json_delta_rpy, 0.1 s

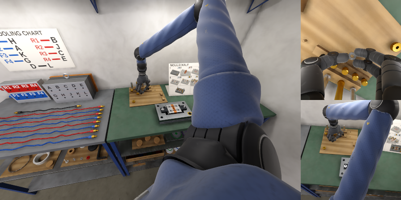R 729 -554 48, 0 0 -100, -1 100 0, 10, tips 0 -16 157, 15 17 159, -15 16 158. Base. Head -44 40. Camera 119 -67 609, 55 -52 -65, -69 -72 0

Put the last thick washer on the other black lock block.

{"arm": {"position": {"x": -17.4, "y": -4.1, "z": 10.2}, "rotation": {"roll": -0.2, "pitch": 0.1, "yaw": -0.3}, "grip": 0.00}}
